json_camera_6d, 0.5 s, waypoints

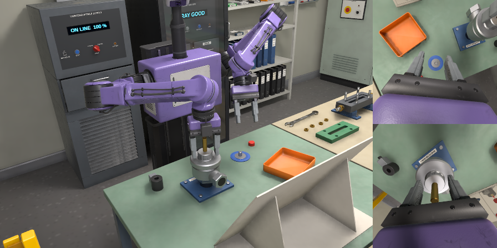R 60 89 1020, 7 90 44, 99 -12 11, 63. L 217 -16 1150, 8 99 -11, -100 8 0, 52. Camera 666, -7 -90 -44
{"right": {"position": [0.060, 0.089, 1.020], "rotation": [-0.150, -0.423, 0.894, 0.986, -0.124, 0.107], "gripper": 0.063}, "left": {"position": [0.217, -0.016, 1.150], "rotation": [-0.004, -0.107, -0.994, -0.997, 0.081, -0.005], "gripper": 0.052}}

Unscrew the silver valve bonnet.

{"right": {"position": [0.060, 0.089, 1.021], "rotation": [0.876, -0.261, 0.407, 0.479, 0.359, -0.801], "gripper": 0.062}, "left": {"position": [0.217, -0.016, 1.150], "rotation": [-0.004, -0.107, -0.994, -0.997, 0.081, -0.005], "gripper": 0.052}}
